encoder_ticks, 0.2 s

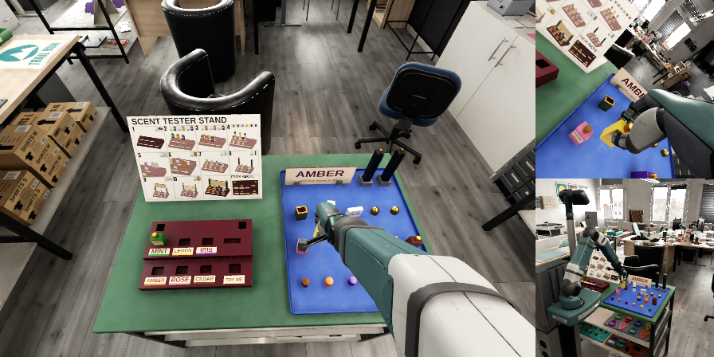R joints -84 27 115 1 -2, 107 548 136, 2 0 -100, 9 100 0, 17, tips 15 31 124, 22 63 126, 4 64 125. Torso joints 692. Base. Head 87 53. Camera -56 247 776, 3 61 -80, 100 -5 0
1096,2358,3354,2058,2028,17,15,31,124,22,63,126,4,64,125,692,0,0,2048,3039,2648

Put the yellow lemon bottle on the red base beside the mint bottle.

1055,2333,3325,2111,2029,2,17,48,119,21,51,122,4,58,123,692,0,0,2048,3039,2647
